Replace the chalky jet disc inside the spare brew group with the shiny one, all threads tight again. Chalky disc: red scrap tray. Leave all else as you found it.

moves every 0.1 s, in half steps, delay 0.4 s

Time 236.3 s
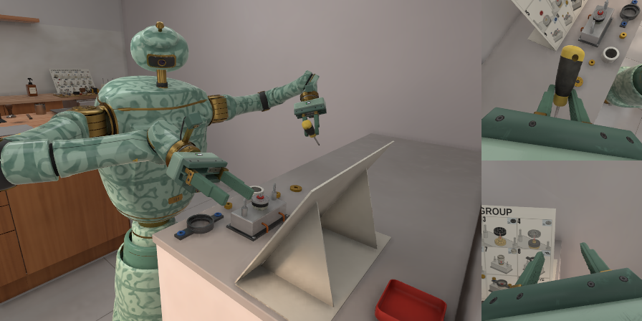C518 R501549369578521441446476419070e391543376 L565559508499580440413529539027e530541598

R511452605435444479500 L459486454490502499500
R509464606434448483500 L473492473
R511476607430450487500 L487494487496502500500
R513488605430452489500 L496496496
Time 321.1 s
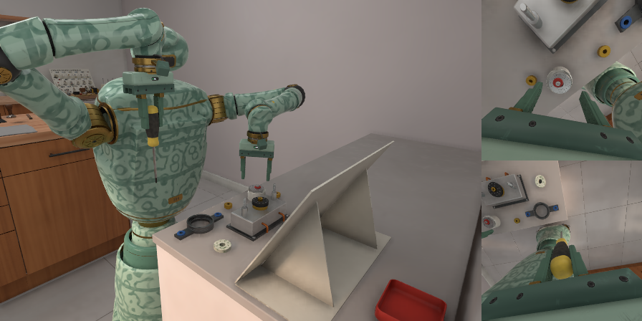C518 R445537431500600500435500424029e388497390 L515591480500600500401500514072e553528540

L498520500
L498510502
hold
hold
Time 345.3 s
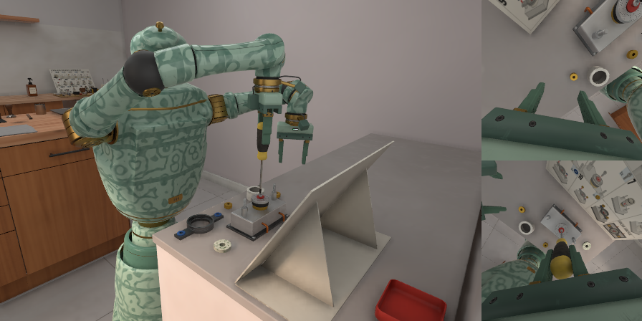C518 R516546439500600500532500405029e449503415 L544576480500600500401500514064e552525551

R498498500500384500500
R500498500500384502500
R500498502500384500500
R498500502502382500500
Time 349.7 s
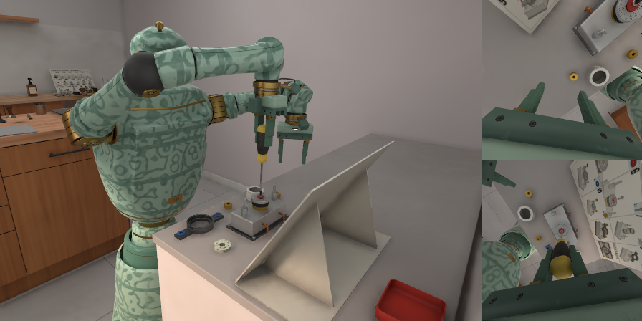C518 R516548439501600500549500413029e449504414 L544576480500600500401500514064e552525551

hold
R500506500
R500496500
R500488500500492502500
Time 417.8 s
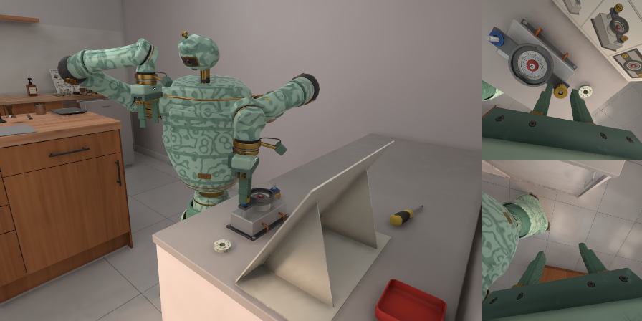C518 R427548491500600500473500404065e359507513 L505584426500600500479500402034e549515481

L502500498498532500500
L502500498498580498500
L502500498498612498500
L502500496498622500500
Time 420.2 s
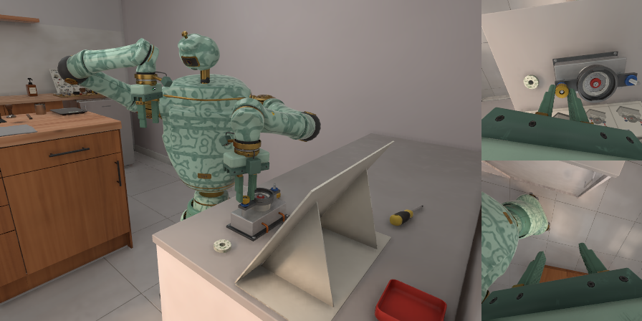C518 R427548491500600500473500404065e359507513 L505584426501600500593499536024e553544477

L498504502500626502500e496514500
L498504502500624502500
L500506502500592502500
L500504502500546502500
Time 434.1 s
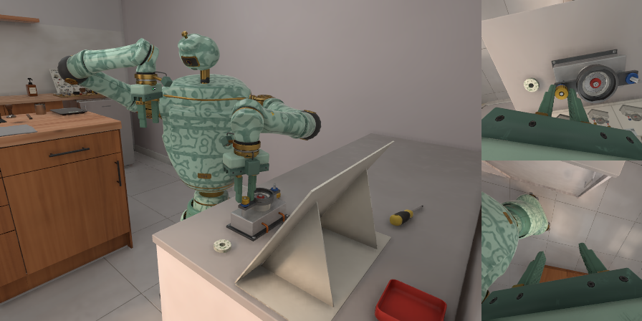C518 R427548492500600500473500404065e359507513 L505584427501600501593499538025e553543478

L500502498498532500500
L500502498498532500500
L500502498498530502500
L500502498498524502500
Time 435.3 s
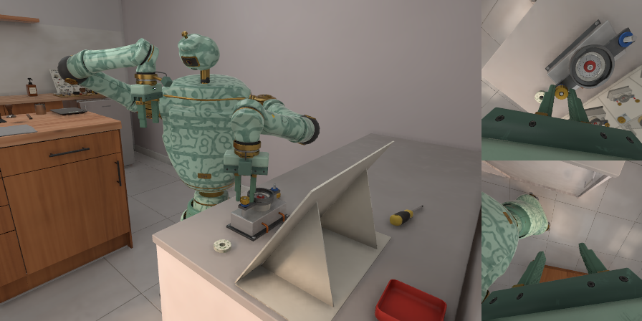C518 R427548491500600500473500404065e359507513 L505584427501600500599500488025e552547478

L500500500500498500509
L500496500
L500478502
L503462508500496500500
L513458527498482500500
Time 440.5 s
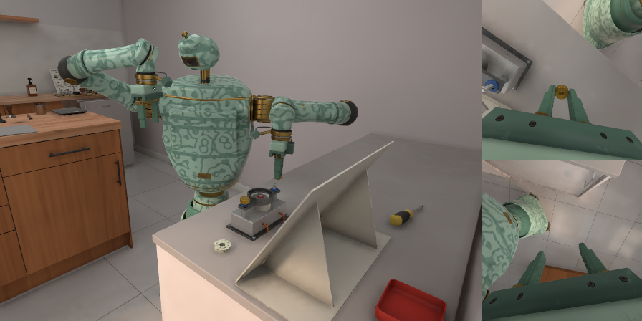C518 R427548491500600500473500404065e359507513 L535586482500600499533501594025e597538517

L492496463500402500500
L492496463500400500500
L492496463500402500500
L492496463498402500500
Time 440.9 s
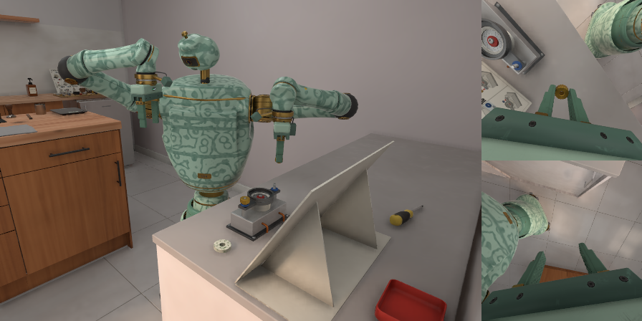C518 R427548492500600500473500404065e359507513 L534573478500600500503500600025e595532514

L492496463498400500500
L492496465498400502500
L492494463498400502500
L492494465500402500500
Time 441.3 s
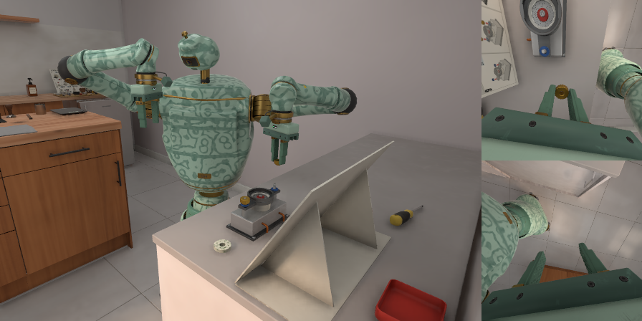C518 R427548491500600500473500404065e359507513 L532573470500600501436500577025e591527509

L492496465500402500500
L492496465500402500500
L494496466498412500500
L495496470498424500500
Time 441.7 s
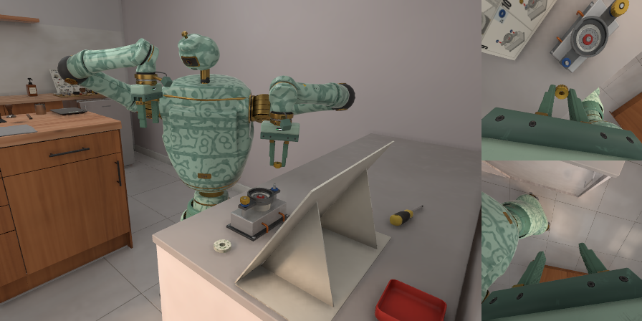C518 R427548491500600500473500404065e359507513 L530572462500600500401500514025e588523506

L496496480498446500500
L497496488500466502500
L498498496500482500500
L500500500
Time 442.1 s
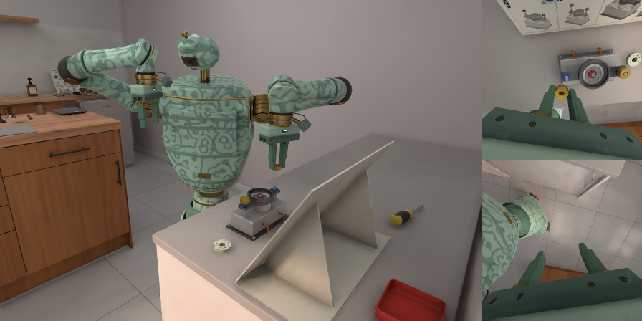C518 R427548491500600500473500404065e359507513 L529572454500600500415500447025e583518502

hold
hold
hold
L498510502
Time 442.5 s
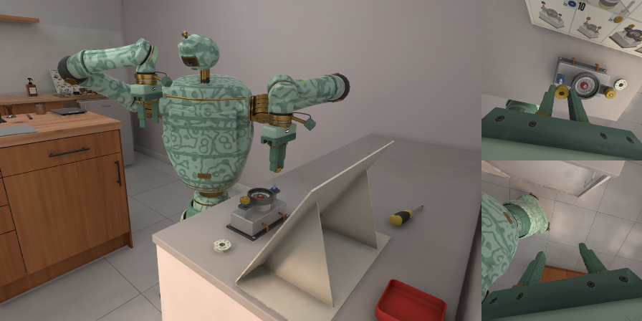C518 R427548491500600500473500404065e359507513 L528571451500600500435500424025e580516501

L498522504
L498530504
L499532506
L499526506
L498518504
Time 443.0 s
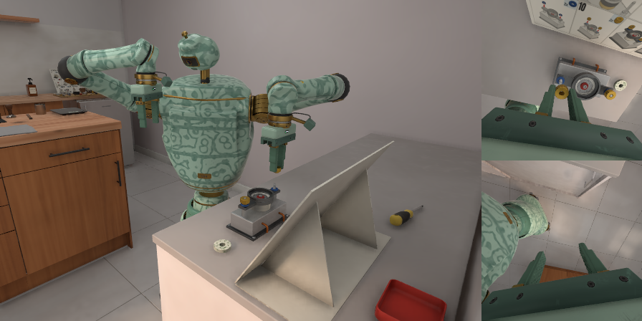C518 R427548491500600500473500404065e359507513 L528572451500600500435500424025e580516500

L498508502
hold
hold
hold
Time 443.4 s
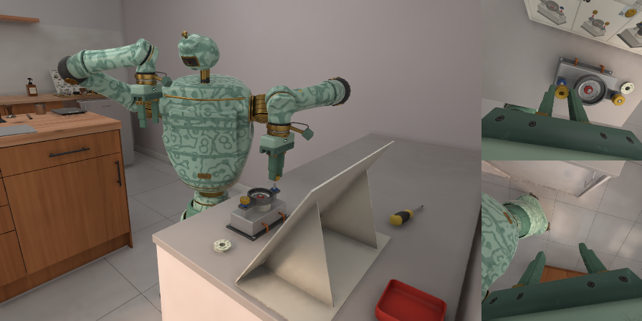C518 R427548491500600500473500404065e359507513 L528579452500600500435500424025e581519500

L500502500
L500506500
L500508502
L500508502
L500508502
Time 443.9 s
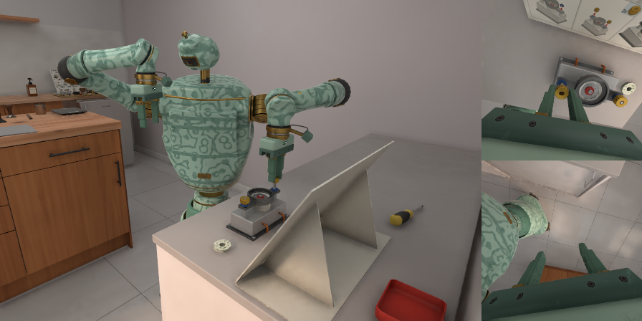C518 R427548491500600500473500404065e359507513 L528580452500600500435500424025e581519500

L500508502500502502500
L500508502
L500508500
hold
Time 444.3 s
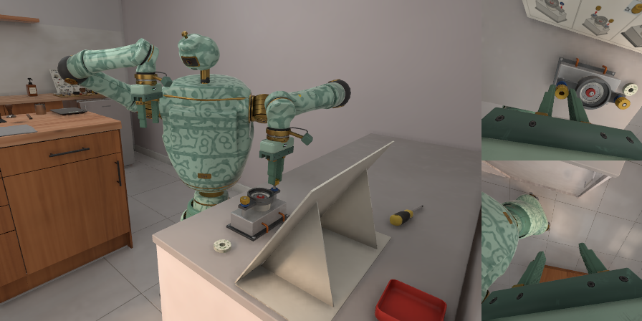C518 R427548491500600500473500404065e359507513 L528582452500600500435500424025e581520500

hold
hold
L500502502498548500500
L502500502498596500500
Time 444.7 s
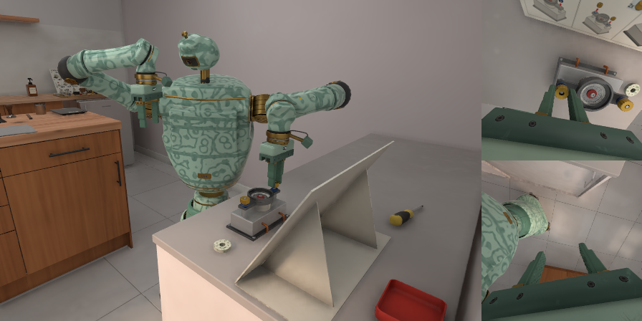C518 R427548491500600500473500404065e359507513 L528584452500600500434500425025e582521499

L502500502500616500500
L502500502498618500500
L502500502498618500500e504516500
L502500502498618498500
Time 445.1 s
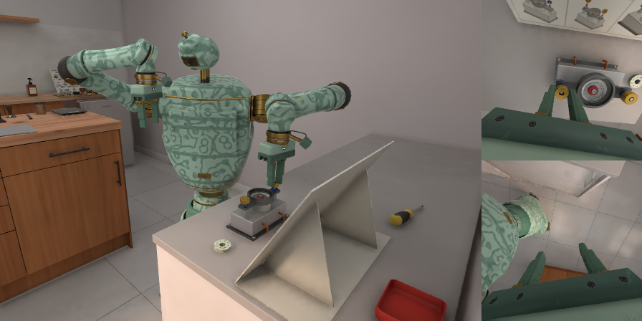C518 R427548491500600500473500404065e359507513 L528584452500600500418500442025e582522499

L502500502500620498500
L502500502500620498500
L502500502498620498500
L502500502498620498500
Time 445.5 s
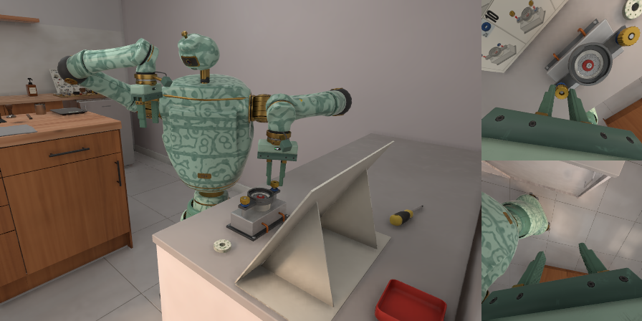C518 R427548491500600500473500404065e359507513 L528584452499600500403499525025e583527499

L502500502498618498500
L502500502498618498500
L502500502498616500500
L502500502498618500500
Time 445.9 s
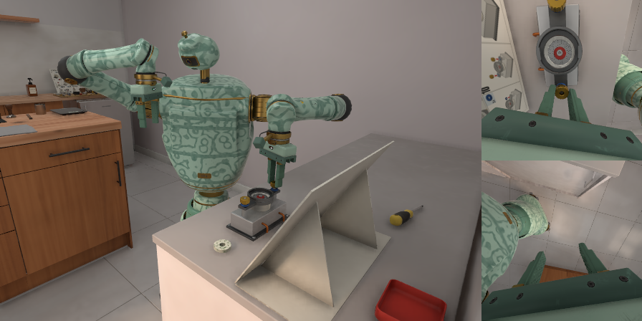C518 R427548491500600500473500404065e359507513 L528584452499600500458500591025e583532498

L502500502496618500500
L502500502496618500500
L502500502496618500500
L502502504498618500500
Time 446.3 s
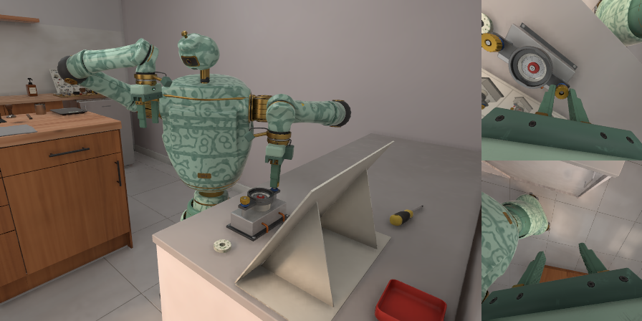C518 R427548491500600500473500404065e359507513 L528584452499600501542499591025e583536497

L502502504498618500500
L502502504498620500500
L502502504498618500500
L502502504500618500500
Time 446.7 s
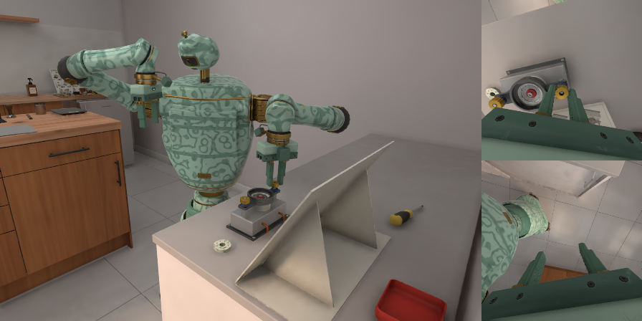C518 R427548491500600500473500404065e359507513 L528584452500600500597500526025e583542497

L502502504500618500500
L502502504500610500500
L502502504500570500500
hold
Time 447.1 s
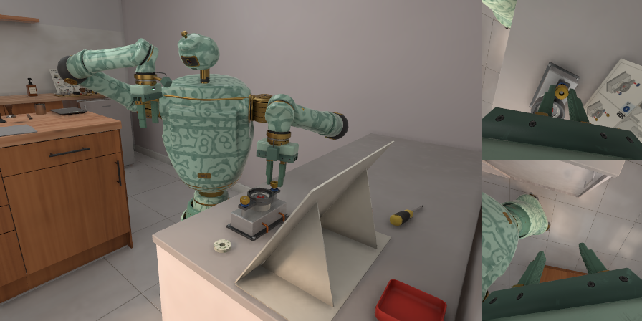C518 R427548491500600500473500404065e359507513 L528584452500600499582500442025e582547496

hold
hold
L502502504500500500510
L500502502500492500509
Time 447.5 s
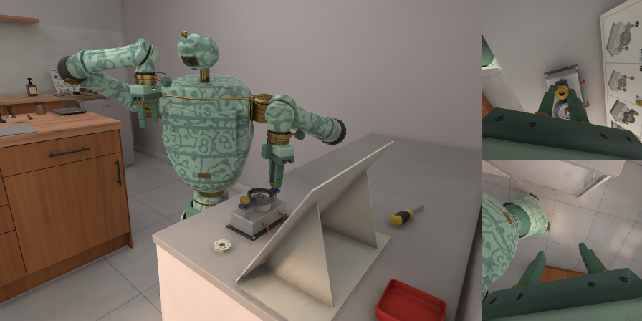C518 R427548491500600500473500404065e359507513 L528584452499600500531500405025e581552495

L500500500500450500500
L498498500502404498500
L498498500502382498500
L500498502500378500500
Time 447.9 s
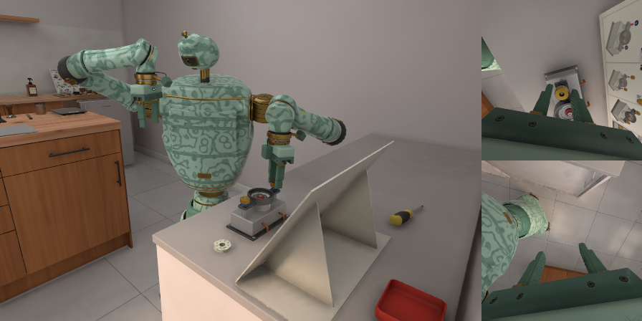C518 R427548491500600500473500404065e359507513 L528584452499600500532500405035e581552496

L502498502500378500500
L500498502500380500500
L500498500500380500500
L500498500500378502500
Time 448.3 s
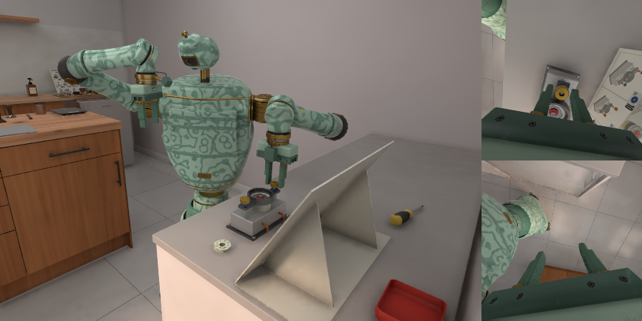C518 R427548491500600500473500404065e359507513 L528584452500600500585500447034e582548496

L500498500502378502500
L500498502502378500500
L500498502502378500500
L500498502500380500500
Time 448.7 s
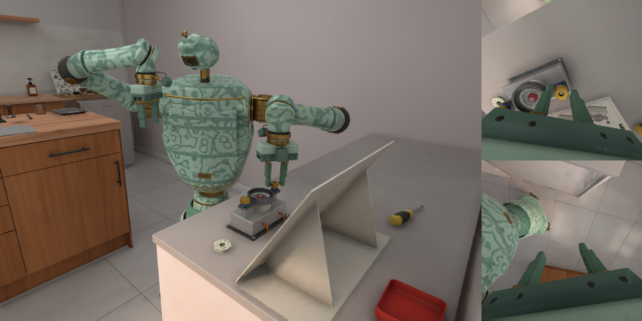C518 R427548491500600500473500404065e359507513 L528584452500600500595500532034e583542497

L500498500500378500500
L500498500502380500500
L500498500502380502500
L500498502500378502500
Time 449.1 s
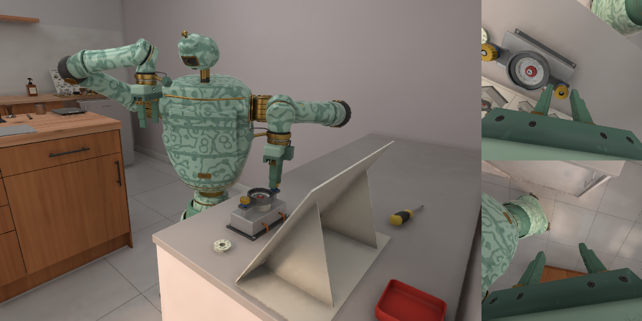C518 R427548491500600500473500404065e359507513 L528584452500600500533500594034e583537497

L500498502500378500500
L500498502502380500500
L500498500502378500500
L500498500500378502500
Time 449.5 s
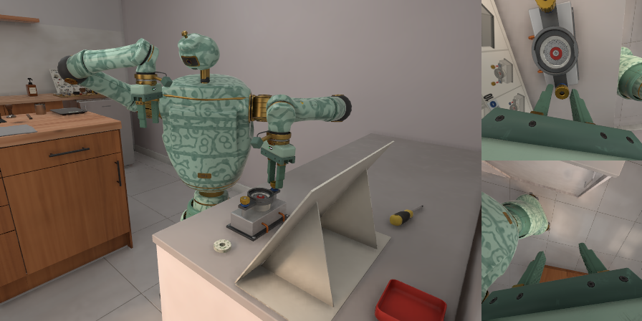C518 R427548491500600500473500404065e359507513 L528584452499600500447500585034e583532498

L500498500500378502500
L500498502500378500500
L500498502500380500500
L500498502500380502500
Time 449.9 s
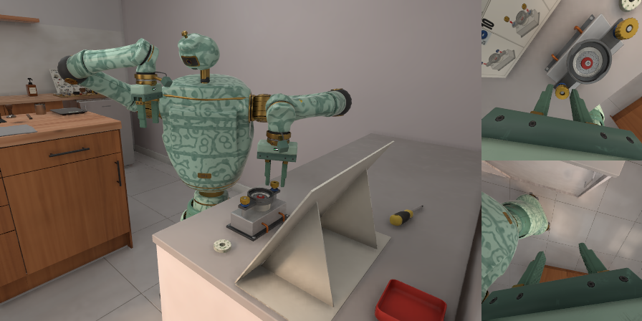C518 R427548491500600500473500404065e359507513 L528584452500600500401500512034e583527499

L500498500500378502500
L500498500500388500500e488466503
L500498500500430500500
L500498502500474500466
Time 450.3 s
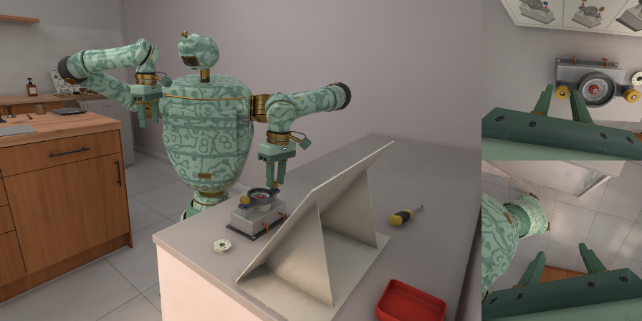C518 R427548491500600500473500404065e359507513 L528584452500600500429500430034e582522499

hold
hold
hold
L500500502500508500500
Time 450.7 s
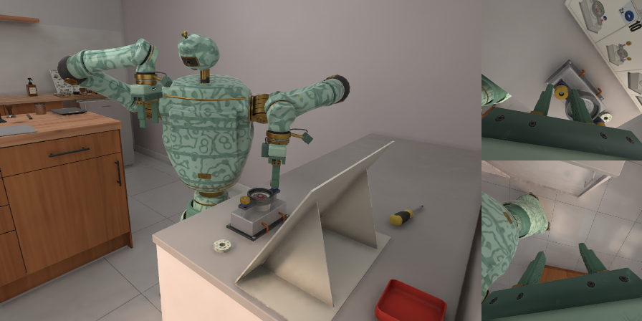C518 R427548491500600500473500404065e359507513 L528584452500600500486500401034e580517500

L500500502500550500500
L500500502500596500500
L500500502500616500500
L500500502500620500500
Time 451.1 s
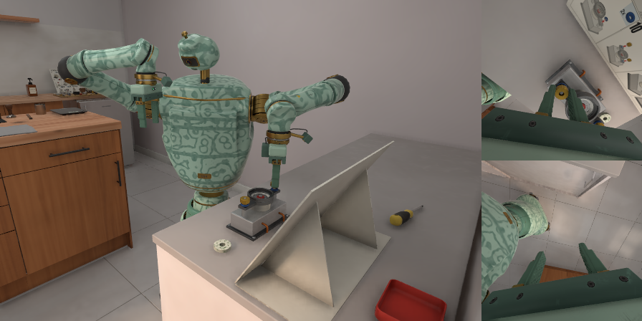C518 R427548491500600500473500404065e359507513 L528584452500600500486500401024e580517500

L500500502500620500500
L500500502498620498500
L500500504498624498500
L500500504500622500500
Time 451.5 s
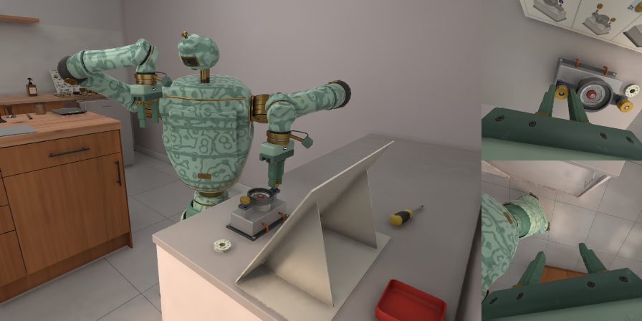C518 R427548491500600500473500404065e359507513 L528584452500600500426500432024e582521500

L502500504500622498500
L502500504500622498500
L502502504500620498500
L502502504498622498500
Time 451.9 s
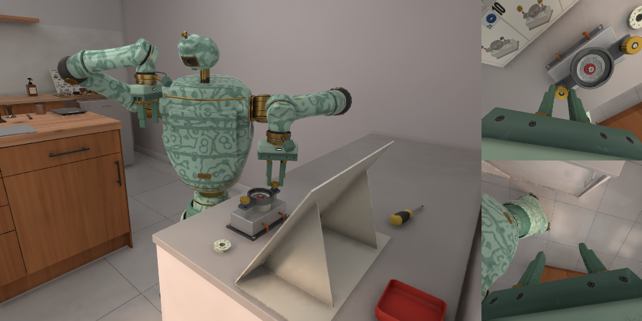C518 R427548491500600500473500404065e359507513 L528584452499600499401499515024e583526499

L502502502498622498500
L502502502498622498500
L502502502498622498500e500518498
L502502502498624498500
